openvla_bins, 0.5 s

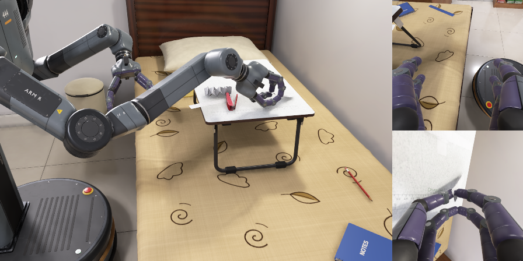R 267 -126 1162, 72 27 64, 50 -84 -21, 0, tips 22 -11 174, 22 5 171, -22 6 172, -22 -6 171. L -231 -99 1265, 25 94 -24, -95 20 -23, 151, tips 22 88 176, 22 -88 176, -22 -88 176, -22 88 176. Camera 1321, 0 -84 -54

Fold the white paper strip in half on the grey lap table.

110 147 128 114 115 150 0 128 128 128 128 128 128 128 128 128 128 128 128 128 128 128 128 128 128 255 128 128 128 128 128 128 128 128 128 128 128 128
